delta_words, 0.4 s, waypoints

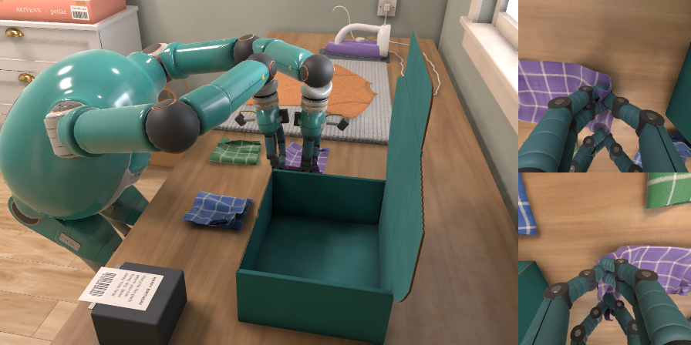R 42 564 965, 18 98 -5, 21 1 98, 0, tips 0 -8 145, 12 2 146, -12 4 147. L 117 565 950, -3 100 -1, -22 -2 -97, 0, tips 0 6 145, 12 -4 146, -12 -2 147. Base. Camera 1382, 0 53 85, 100 0 0

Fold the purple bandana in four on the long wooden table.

R right 4 up 15 away 15 tipnear 2 tipleft 1t500531480i500477486m500475486 L right 4 up 15 away 15 tipnear 2 tipleft 1t500471481i500522488m500525485 B500500500
